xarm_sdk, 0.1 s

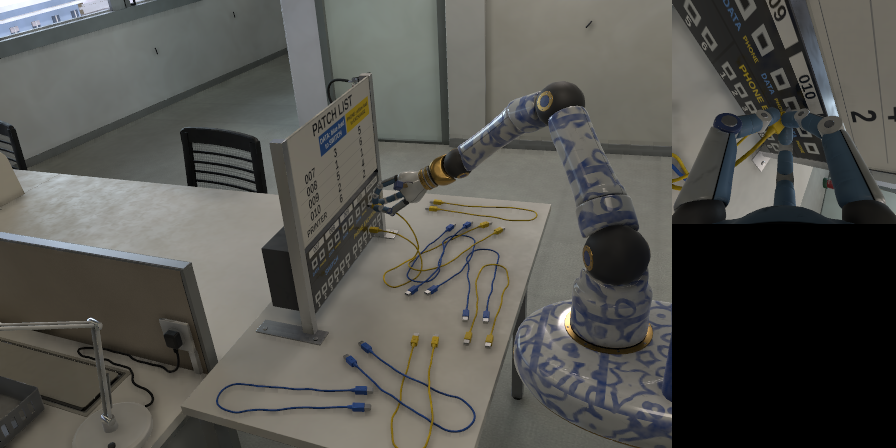R 657 -306 185, 87 11 -47, 36 -81 46, 6, tips 0 -14 145, 5 3 142, -11 9 145. Base. Camera 64 1072 938, 41 -78 -47, -91 -41 -12
arm.set_servo_cartesian([657.1, -306.4, 185.4, 135.8, -48.6, 59.7])
arm.set_gripper_position(37)
arm.move_thumb(0.0, -13.9, 144.8)
arm.move_index(4.7, 2.6, 142.1)
arm.move_middle(-11.0, 8.7, 145.3)
base.move(0.0, 0.0, 0.0)

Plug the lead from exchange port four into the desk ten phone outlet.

arm.set_servo_cartesian([667.1, -305.9, 185.9, 137.0, -47.8, 57.8])
arm.set_gripper_position(0)
arm.move_thumb(-1.0, 2.1, 136.8)
arm.move_index(3.7, 0.6, 141.1)
arm.move_middle(4.0, -10.3, 131.3)
